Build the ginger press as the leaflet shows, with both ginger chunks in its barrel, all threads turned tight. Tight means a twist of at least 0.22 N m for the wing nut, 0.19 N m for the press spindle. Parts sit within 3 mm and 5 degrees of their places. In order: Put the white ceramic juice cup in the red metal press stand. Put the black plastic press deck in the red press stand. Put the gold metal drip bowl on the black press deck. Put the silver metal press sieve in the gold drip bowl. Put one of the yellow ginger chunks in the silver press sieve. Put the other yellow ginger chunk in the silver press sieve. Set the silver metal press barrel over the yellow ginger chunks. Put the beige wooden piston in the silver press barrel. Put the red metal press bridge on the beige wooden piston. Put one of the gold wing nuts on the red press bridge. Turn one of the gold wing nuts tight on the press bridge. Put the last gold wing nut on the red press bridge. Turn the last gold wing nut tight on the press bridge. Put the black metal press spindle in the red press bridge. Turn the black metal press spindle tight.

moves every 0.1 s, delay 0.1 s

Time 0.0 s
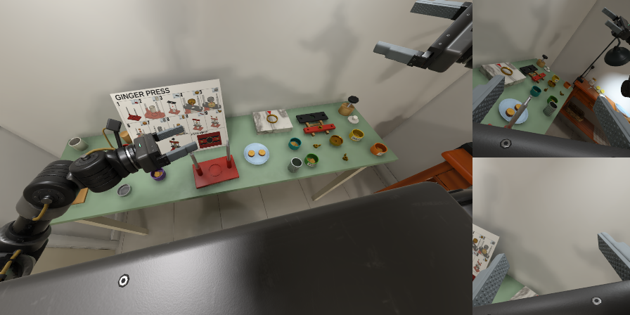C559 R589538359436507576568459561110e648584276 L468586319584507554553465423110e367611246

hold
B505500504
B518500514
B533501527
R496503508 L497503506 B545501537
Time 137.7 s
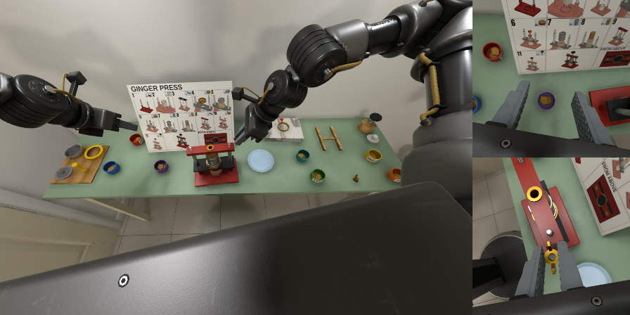C559 R501605330451587503505500600017e594528338 L413596336511585552598500479053e357520266

hold
R500500500
hold
hold
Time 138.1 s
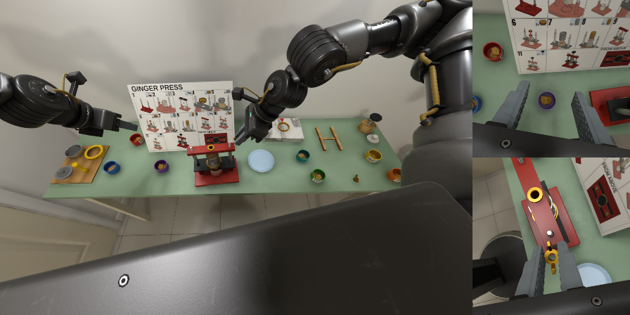C559 R501605330451587503505500600017e594528339 L413596336511585552598500479053e357520266

hold
R492500500
R486501500
R483502501
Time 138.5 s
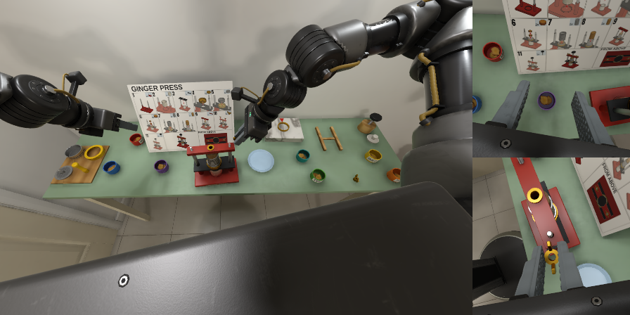C559 R500605330451587503505500600017e592529339 L413596336511585552598500479053e357520266

R484503501
R488505500
R494507500
R498509500
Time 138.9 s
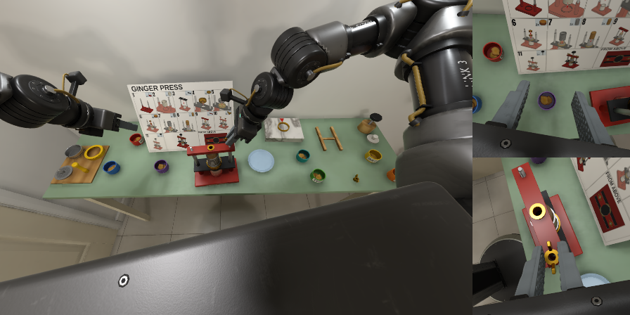C559 R494607330451587503505500600017e586529341 L413596336511585552598500479053e358520266

R500509500
R500508500
R500506500
hold
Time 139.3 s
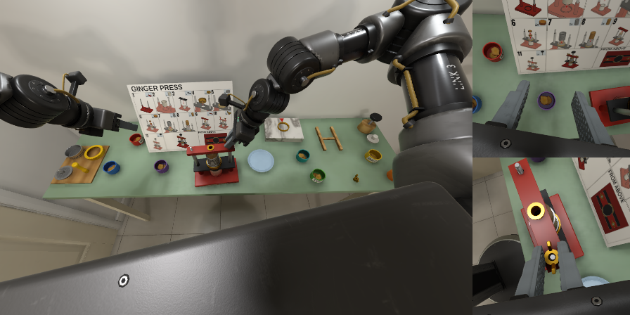C559 R493610330451587503505500600017e584533342 L413596336511585552598500479053e357520266

hold
R500501500500500500513
hold
hold
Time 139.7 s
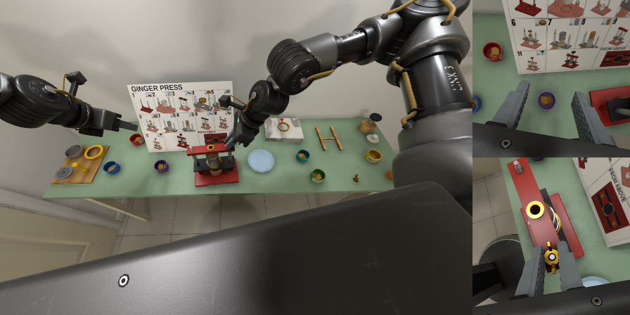C559 R493611330451587503505500600019e585533342 L413596336511585552598500479053e357520266

hold
R500498500
R500487499
R500477500500500499470e499477495
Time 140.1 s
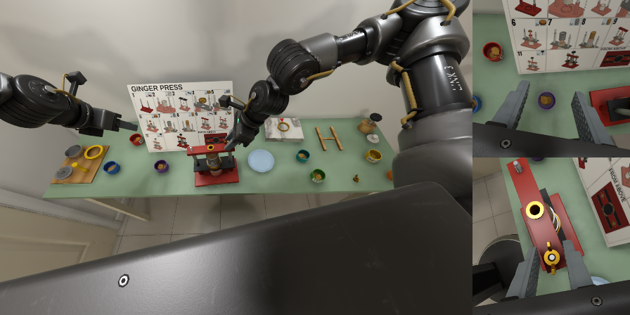C559 R493610330451587503505500600030e585533342 L413596336511585552598500479053e357520266

R501483503498503493500
R501495505497506486500
R502501507497507483500
R502502508498507482500
